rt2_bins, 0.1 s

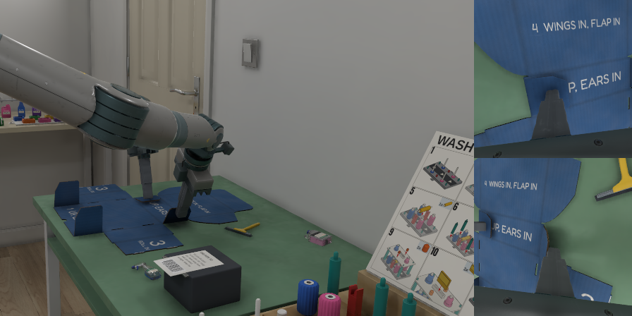R 682 -179 809, 2 46 -89, -5 -89 -46, 0. L 700 70 781, -1 -30 -95, -6 -95 30, 0. Base. Camera 35 -1428 1298, 53 82 -24, 84 -53 4

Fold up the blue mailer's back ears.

0 129 142 128 126 129 128 255 128 128 128 128 128 128 255 128 128 128
